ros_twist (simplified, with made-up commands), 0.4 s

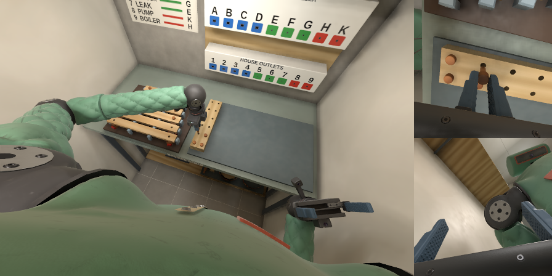R 270 -245 1220, -19 5 98, -39 91 -12, 110. L 561 217 960, 0 0 -100, 100 -1 0, 16. Base. Camera 122 24 1631, 50 16 -85, 31 -95 0

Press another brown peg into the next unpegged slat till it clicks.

right_twist: {linear: {x: -0.001, y: 0.002, z: 0.001}, angular: {x: 0.00, y: 0.00, z: 0.00}}
right_gripper: {position: 0.110}
left_twist: {linear: {x: -0.007, y: 0.242, z: 0.063}, angular: {x: 0.00, y: 0.00, z: 0.00}}
left_gripper: {position: 0.000}
cmd_vel: {linear: {x: 0.000, y: 0.000}, angular: {z: 0.000}}
